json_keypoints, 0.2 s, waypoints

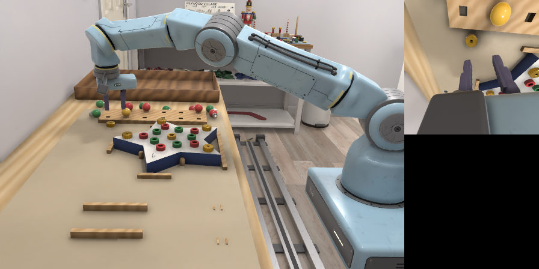R 723 -271 846, 2 -10 -100, -96 -30 1, 34. Base. Camera 497 737 1181, -4 -92 -38, -100 3 3
{"arm": {"points": [720.1, -259.5, 965.6, 748.9, -262.9, 846.0, 697.0, -279.0, 846.3]}, "base": [0.0, 0.0, 0.000]}

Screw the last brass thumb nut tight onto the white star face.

{"arm": {"points": [733.1, -269.2, 941.4, 763.1, -267.3, 822.1, 715.5, -293.5, 822.1]}}
